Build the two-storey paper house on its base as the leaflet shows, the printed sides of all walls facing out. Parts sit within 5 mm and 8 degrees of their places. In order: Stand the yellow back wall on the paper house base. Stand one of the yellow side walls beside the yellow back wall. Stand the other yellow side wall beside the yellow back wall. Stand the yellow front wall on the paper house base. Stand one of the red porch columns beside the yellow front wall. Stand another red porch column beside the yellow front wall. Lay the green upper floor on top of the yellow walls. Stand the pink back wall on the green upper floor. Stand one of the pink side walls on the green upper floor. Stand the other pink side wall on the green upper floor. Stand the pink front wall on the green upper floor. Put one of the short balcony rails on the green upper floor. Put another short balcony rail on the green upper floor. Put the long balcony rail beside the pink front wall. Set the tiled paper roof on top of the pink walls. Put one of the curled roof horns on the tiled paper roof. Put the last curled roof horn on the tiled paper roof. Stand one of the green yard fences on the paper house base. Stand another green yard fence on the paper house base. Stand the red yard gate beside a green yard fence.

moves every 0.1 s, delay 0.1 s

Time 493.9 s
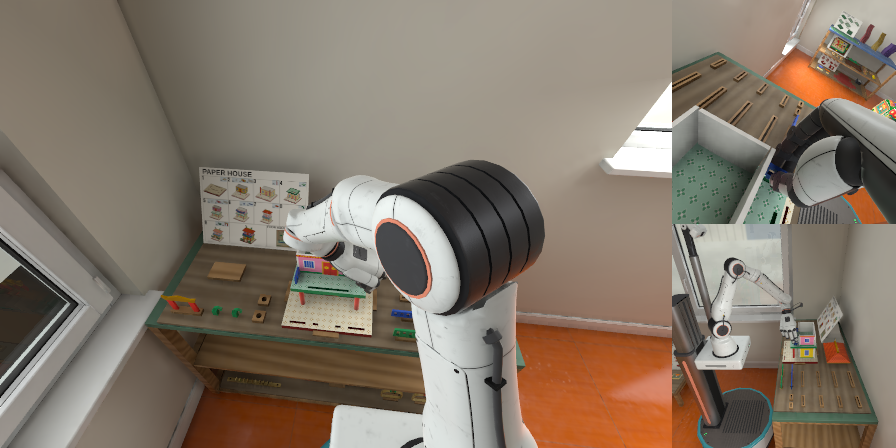C544 R520667371503598518600499491000t521555676i533577678m510576678r486561579l469559572e523538289

hold
R501501499500499500500
R501502499
R500503500
R500503500
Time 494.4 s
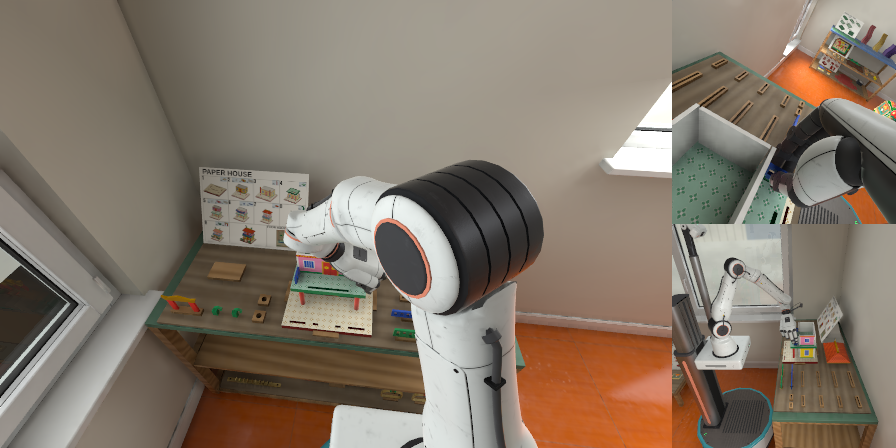C544 R520668371503598518600499492000t521555676i533577678m510576678r486561579l469559572e523539289

R501503499
R502503499
R501503499
R501503499
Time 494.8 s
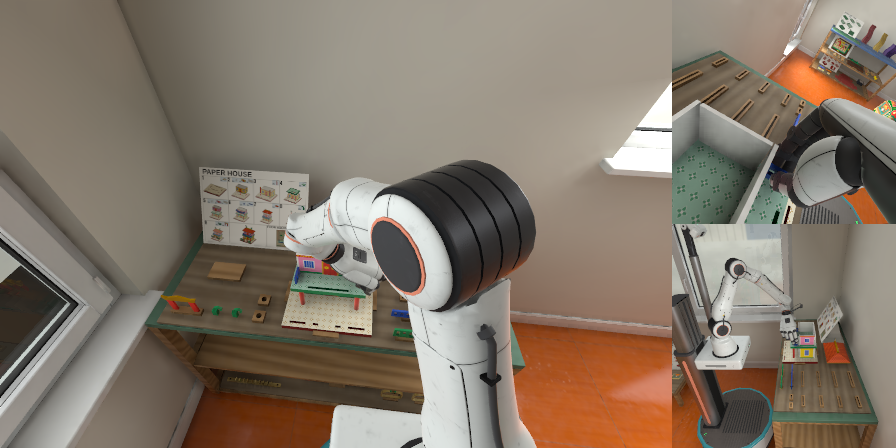C544 R520670371503598518600499492000t521555676i533577678m510576678r486561579l469559572e522539290

R501503499
R501503499t502518494i499492497
R501502499
hold
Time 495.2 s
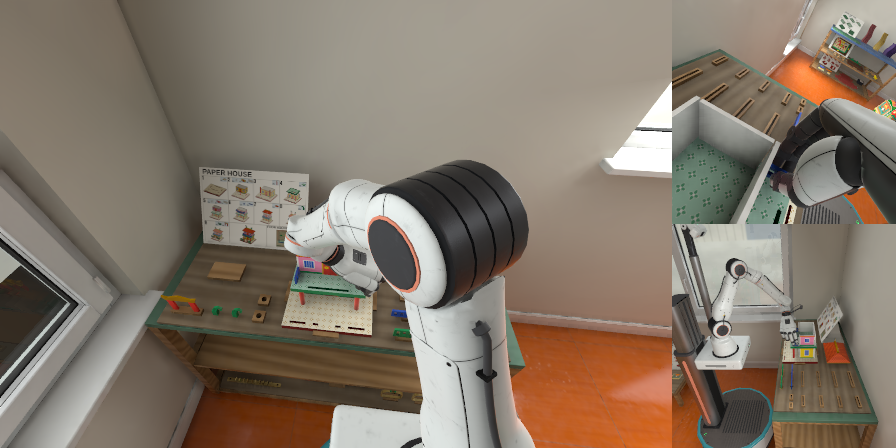C544 R520672371503598518600499492000t521555676i533577678m510576678r486561579l469559572e522540291

hold
hold
Rt500509498i499496499m499495498
Rt499500500i500499500m500499500
R501498500t500499500i500501500m500501500
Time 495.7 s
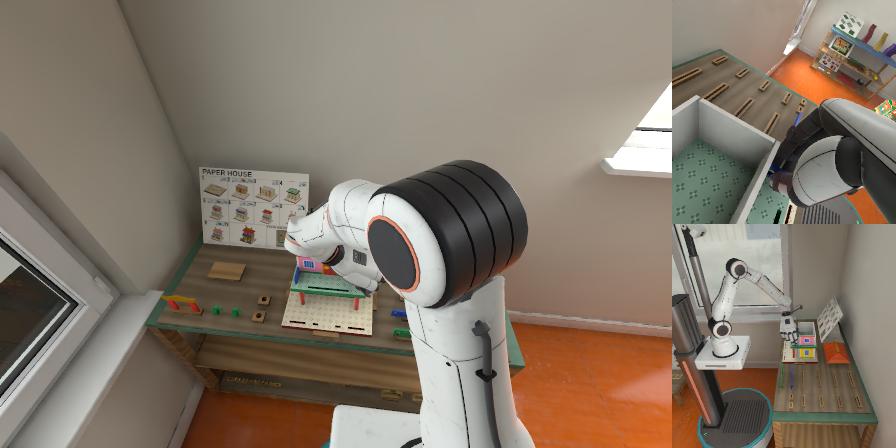C544 R520672371503598518600499492001t521554677i534577678m510576679r486561579l469559572e522540291

Rt500499499i500502499m500502499
Rt500499499m500502499
R501500499t500498500i500503500m500503500
Rt500495500i500505500m500507500r500498505l500500503
